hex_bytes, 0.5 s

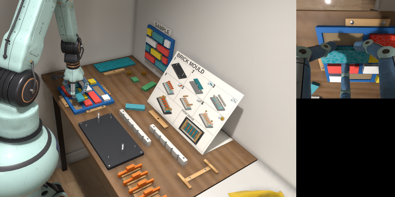R -275 774 1072, 0 100 0, -7 0 100, 42, tips 0 -28 146, 24 12 145, -28 16 147. Base. Camera 844, 5 58 81, 100 -9 0

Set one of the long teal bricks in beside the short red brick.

86678B8FE807808820CED8008008007FB81280E800800800800800800
